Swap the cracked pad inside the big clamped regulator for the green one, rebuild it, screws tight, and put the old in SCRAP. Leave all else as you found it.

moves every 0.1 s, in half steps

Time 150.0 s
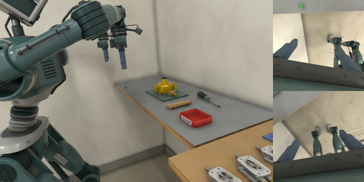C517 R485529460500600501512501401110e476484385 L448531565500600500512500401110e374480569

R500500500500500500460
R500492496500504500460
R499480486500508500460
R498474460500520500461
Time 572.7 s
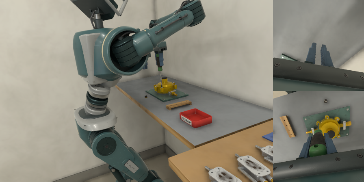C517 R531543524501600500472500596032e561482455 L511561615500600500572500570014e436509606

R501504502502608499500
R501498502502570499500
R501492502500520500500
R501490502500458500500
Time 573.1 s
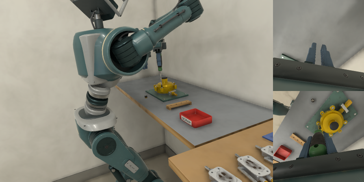C517 R531542524501600500521500598032e559478455 L511561615500600500572500570014e436510606

R500494500500412500500
R500500500500390500500
R500500500500386500500
R500500500500384500500
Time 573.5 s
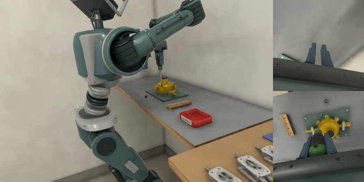C517 R531542524501600501449500586032e561483455 L511561615500600500572500570014e436509606

R500500500498386501500
R498500501498388501500
R498500501498386501500e506516501
R499500498500386500500
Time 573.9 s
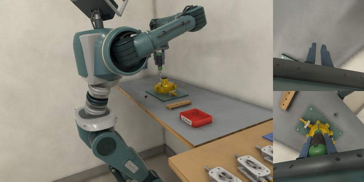C517 R531542524500600501402500518032e563488455 L511561615500600500572500570014e436509606

R499498498500384500500
R500500500498386501500
R500500500498386501500
R500500500498386501500
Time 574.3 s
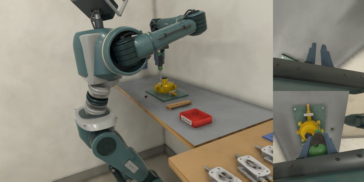C517 R531542524499600500422499437032e564493456 L511561615500600500572500570014e436509606

R500500500500386500500
R500500500500386500500
R499500498498386501500
R499500498498384501500
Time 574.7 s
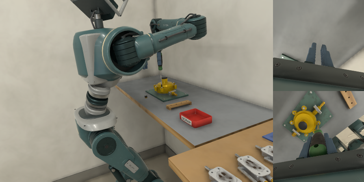C517 R531542524499600499496499400032e564497457 L511561615500600500572500570014e436509606

R500500500500386500500e499508506
R500500500500386500500
R500500500498384501500
R500500500498384501500e498494501
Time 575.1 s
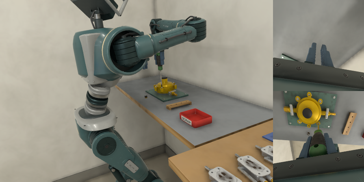C517 R531542524499600499573499432032e564499458 L511561615500600500572500570014e436509606

R500500500500392500500e499484496
R502506499500434500500
R500514500500476500500
hold
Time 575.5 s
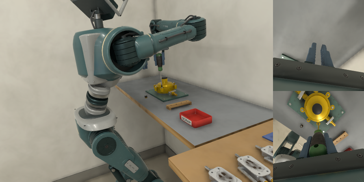C517 R531543524500600499597500476032e564498458 L511561615500600500572500570014e436509606

R500506500
hold
hold
R500506500500550500500
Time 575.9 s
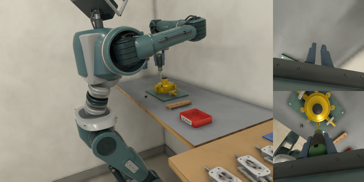C517 R531543524500600499596499473032e564498458 L511561615500600500572500570014e436509606

R500506500500598500500
R500506500500616500500
R500506500500618500500e498482497
R500506500500620500500
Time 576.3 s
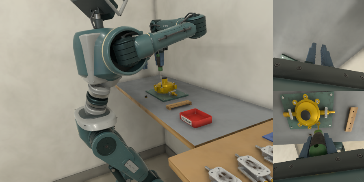C517 R531543524499600499544499410032e564495457 L511561615500600500572500570014e436509606

R500506500500620500500
R500506500500618500500
R500506500500620500500
R500506500500620500500
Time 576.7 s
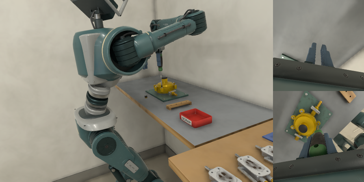C517 R531543524499600500469499405032e564492456 L511561615500600500572500570014e436509606

R500506500500620500500
R500506500500618500500e495476494
R500506500502620499500
R498506501502622499500
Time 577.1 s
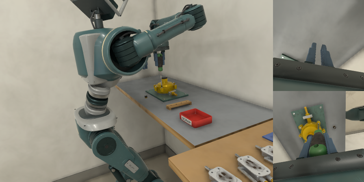C517 R531543524500600501404500471032e563487455 L511561615500600500572500570014e436509606

R500506500501618502500
R500506500501592502500
R500506500501562502500
R498506501500548500500
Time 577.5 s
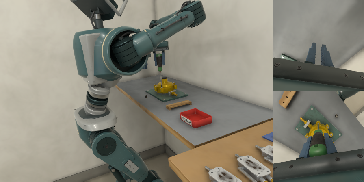C517 R531543524500600501404500527032e562483454 L511561615500600500572500570014e436509606

R500506503500546500500
R501506502501548502500
R501506502501548502500
R500506500501546502500
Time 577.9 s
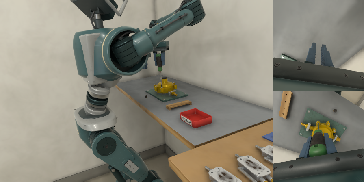C517 R531543524501600501413500550032e561482454 L511561615500600500572500570014e436509606

R500506500500546500500
R500500500500494500500
hold
hold
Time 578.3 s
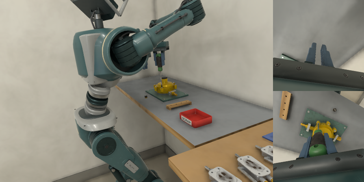C517 R531543524501600501415500553032e561482454 L511561615500600500572500570014e436509606

hold
hold
R500490500
R500478500
R500474500
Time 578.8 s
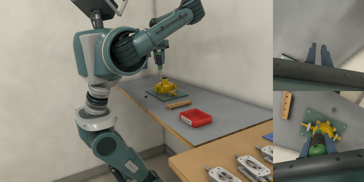C517 R531540524501600501415500553032e561481454 L511561615500600500572500570014e436509606

R501474502500498500500 L500498500500502500540
R504462502505488496500 L501490494501508502540
R507448502511474494500 L502478486504518502540
R511452504519454492500 L502466470509540505534
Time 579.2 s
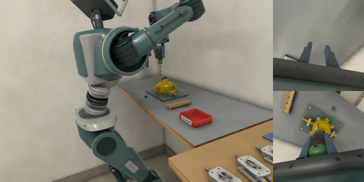C517 R533531524503600507409500541032e560478452 L511558613499600502579499562039e437509606

R516464508525438493500 L504460456515562509500
R521478507529432495500 L509458444517572509500
R521486507532430498500 L512458434519574508500
R521494507531428504500 L513458423519574505500
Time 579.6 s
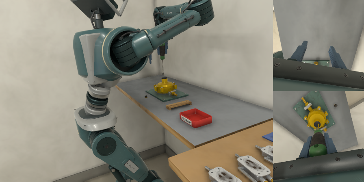C517 R537526526497595530400499491032e565483442 L513549600498598517599500513060e441506606

R519500505531428506500 L516458416518574501500e522478498
R521508504529430511500 L519458411519574498500e528472496
R518512501528430513500 L521460404519574495500
R516516500526428517500 L524460397517574492500
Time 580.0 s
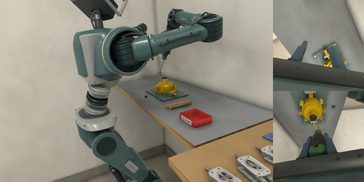C517 R541528526469586541419499441032e570499433 L517540580514595529590500457060e447501605

R514520499525428521500 L524462395515574490500
R510520497521430524500 L525464396514574489500
R508520494517432525500 L527466395512574486500
R505522493513444520500 L528470396510574484500e536476487
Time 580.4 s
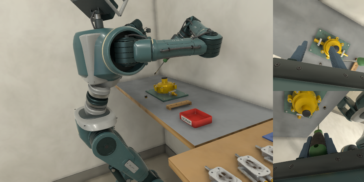C517 R543533526436572528458499409032e571513437 L523532557538589525554500416060e456497603

R502520496510460515500 L526474401506574482500
R500512497503478508500 L525478406504574482500
L526482413502572480500
L526488421500572480500
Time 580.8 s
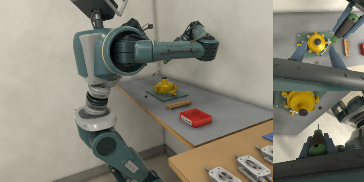C517 R543535525429568521471499404032e570517442 L529528538557582501501500400060e461496602

L524494427498568481500
L520502451497546487500
L516508472497524492500
L509508488498510497500
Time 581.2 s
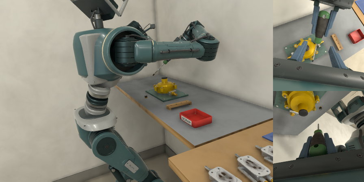C517 R544535525430568521471499404032e570517442 L533528528561577482471500404060e463501602

L503504498
hold
hold
L507508499
L516516498
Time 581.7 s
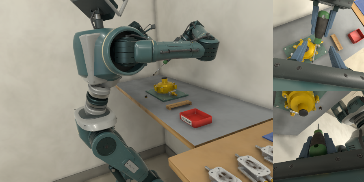C517 R544535525430568521471499404032e570517442 L533529528561577481471500404060e463502602

L525524496
L529530495499502498500
L528532493e518514494
R500500500 L525532493500500500500e519512495
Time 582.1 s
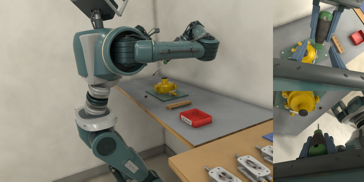C517 R544535525430568521471499404032e570517442 L539535527562576480470500405060e467505601

L519526492e519506492
L513518494e513508494
L508508497
hold
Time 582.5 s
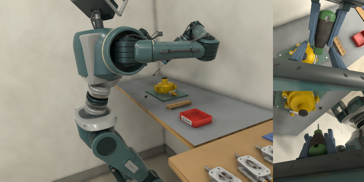C517 R544535525430568521471499404032e570517442 L542539526561576480470500405060e470507600

hold
L500500503500500500460
L500500503500500500460
L500500500500500500460
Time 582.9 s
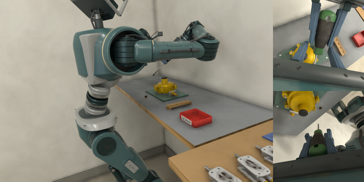C517 R544535525430568521471499404032e570517442 L542539526562576480470500405055e470507600

L499500498500500500460
L500500500500500500460
hold
hold
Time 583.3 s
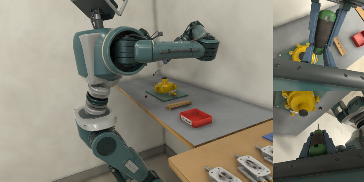C517 R544535525430568521471499404032e570517442 L542539526562576480470500405025e470507600

hold
hold
L500500500
hold
hold
R500500500500500500529
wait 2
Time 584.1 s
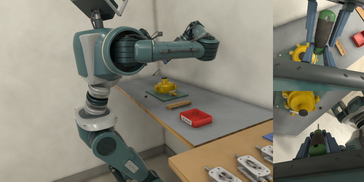C517 R544535525430568521471499404048e570517442 L542539526562576480470500405025e470507600

hold
hold
hold
R506494498
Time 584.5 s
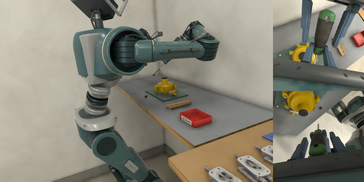C517 R544535525430568521471499404061e570517442 L542539526562576480470500405025e470507600

R518484494
R534466488
R553446484
R559442479
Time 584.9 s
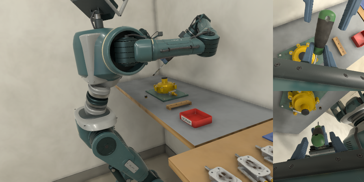C517 R553526522430568521471499404061e570513442 L542539526562576480470500405025e470507600

R554454475499504496500
R552478456494512487500e506470462
R557504424490522475500e509474414
R559524397488528469500
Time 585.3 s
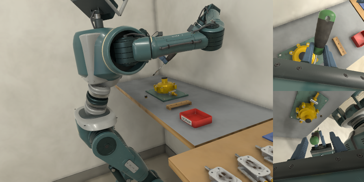C517 R565523510442578525459499409061e571506433 L542539526562576480470500405025e470507600

R558536386486528470500
R554544384485526474500
R551546384484522477500
R550548382485522478500
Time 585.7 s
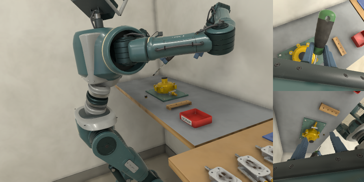C517 R577533484464590525443500418061e569507408 L542539526562576480470500405025e470506600

R548550380484522480500
R545554383482522481500
R545556383482522481500
R544558384481522479500
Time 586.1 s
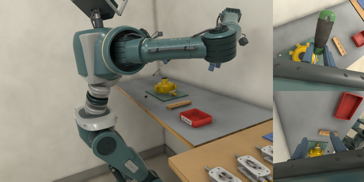C517 R587545458481597518429500429061e561510388 L542539526562576480470500405025e470506600

R544562384478524479500
R538562396477524480500
R532560411475524481500
R523550436480520485500
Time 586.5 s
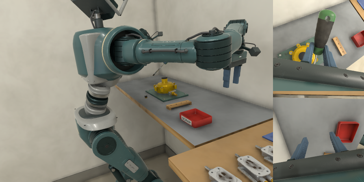C517 R594558437498600503418500443061e552512376 L542539526562576480470500405025e470506600

R513536464489510493500
R506522485495504497500
R502510496
hold
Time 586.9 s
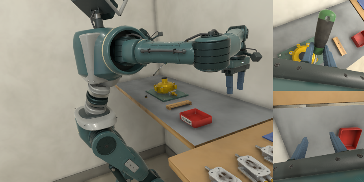C517 R596562434500600500416500445061e550513374 L542539526562576480470500405025e470506600

hold
hold
B500498499
B498494498
B496488495
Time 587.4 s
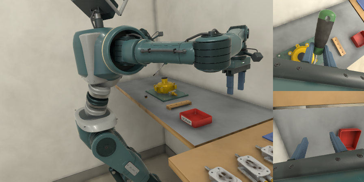C517 R596562433500600500416500446061e550513373 L543539525561576480470499405025e471506599

B494481492
B492475490
B491471489
B490468488
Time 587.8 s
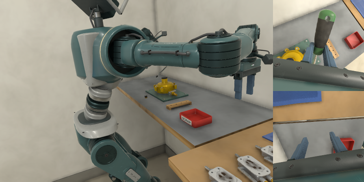C517 R596562416500600500414500448061e549513360 L547539510561576478467500406025e476506588

B489466486
B489466486
B490467487
B490469488
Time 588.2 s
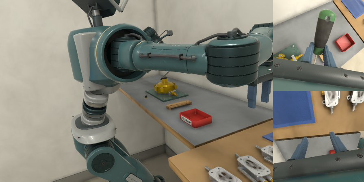C517 R597562395500600500412500452061e547513341 L551539491560576476463500407025e483506572

B491472489
B493477490
B495483493
B496489495
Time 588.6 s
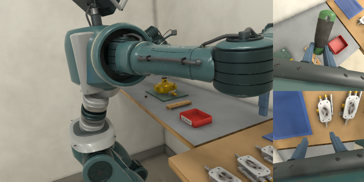C517 R597562381500600500411500454061e545513327 L553539478559576474461500408025e488506561

hold
hold
hold
hold
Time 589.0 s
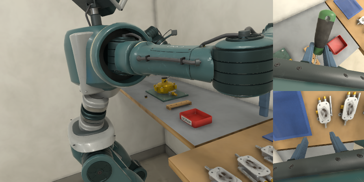C517 R596562381500600500411500454061e545513326 L553539478559576474460500408025e489506559

hold
L506494503501484504500
L513490507504466510500
L523500509504448518500
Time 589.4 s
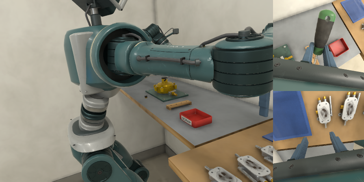C517 R596562381500600500411500454061e545513326 L555538479559580485476499403025e493504557

L530516513503434523500
L535532519501428524500
L539542520498426524500e559496446
L542554520494426523500e552508447
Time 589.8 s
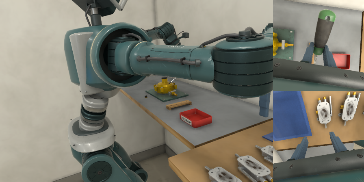C517 R596562381500600500411500454061e545513326 L563546483543589513531499405025e507502545

L546560522491426523500
L549568522488426520500
L551572520484424518500
L551576520481424515500
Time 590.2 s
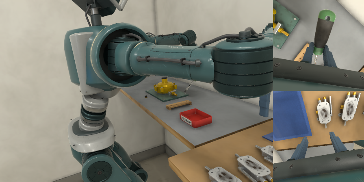C517 R596562381500600500411500454061e545513326 L573560487518596522577500436025e516509535

L549576519480426514500
L545576518479426510500e516544468
L542574518477426505500e509544475
L537570515476426501500e506544480
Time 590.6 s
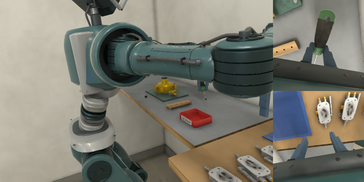C517 R596562381500600500411500454061e545513326 L583577491501599511599500487025e520519527

L531566512477430500500e500542486
L523558506483450500500e496534490
L513546504490472498500
L507532502
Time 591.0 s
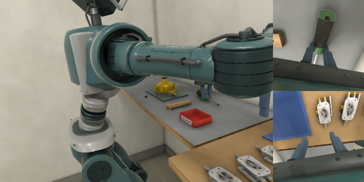C517 R596562381500600500411500454061e545513326 L587589493499600500598501520025e520527525

L503522500499498499500
L500510500
hold
hold
L501500501500500500500
